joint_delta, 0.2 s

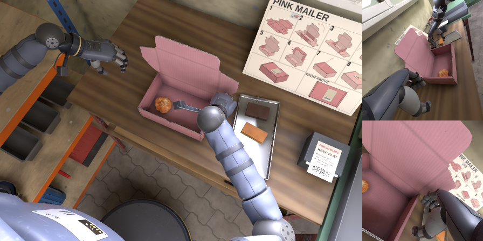R joints 48 32 -59 100 27 -77 53, 581 -115 109, 0 0 -100, 100 7 0, 62, tips 15 8 125, 21 86 126, 4 86 125, -13 86 122, -28 88 109. L joints 41 55 -37 102 82 -66 -23, 542 243 189, 5 -6 -100, -60 80 -8, 41, tips 15 -19 124, 21 -75 125, 4 -76 126, -12 -75 121, -27 -78 110. Torso joints 767. Base. Camera 219 -228 981, 31 22 -93, 46 -89 -6

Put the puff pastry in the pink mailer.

R487568531493526532489501t500500500i500500500m500500499r500500500l500500500 L500500500499500500499501t500499500i500500500m500500500r500501500 B500500500
